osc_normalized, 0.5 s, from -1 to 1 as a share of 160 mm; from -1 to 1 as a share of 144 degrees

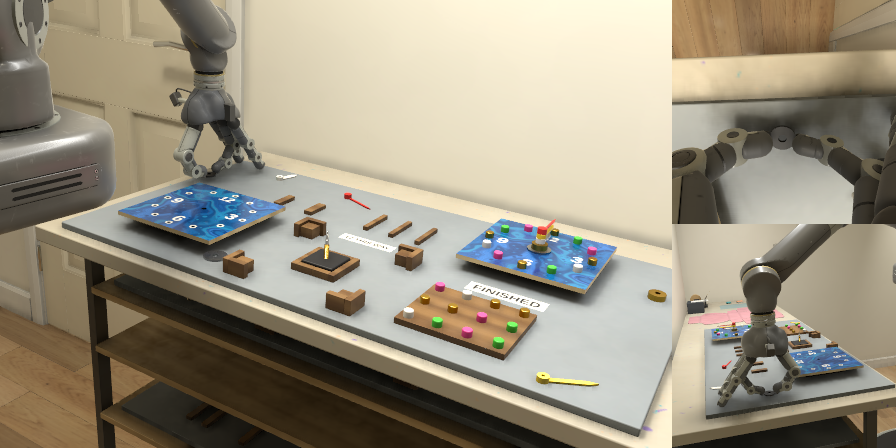R 692 359 27, 0 0 -100, 100 1 0, 18, tips 0 -23 158, 30 114 166, 0 18 159, -30 115 165. Base. Camera -285 -695 487, 75 56 -36, 61 -79 6

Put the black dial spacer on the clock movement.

[-0.182, -0.493, 0.262, -0.003, -0.001, -0.069, 0.95, 0.000, 0.000, 0.000, 0.000, -0.010, 0.002, 0.000, -0.006, -0.002, 0.000, 0.000, 0.000, 0.000, 0.000, 0.000]
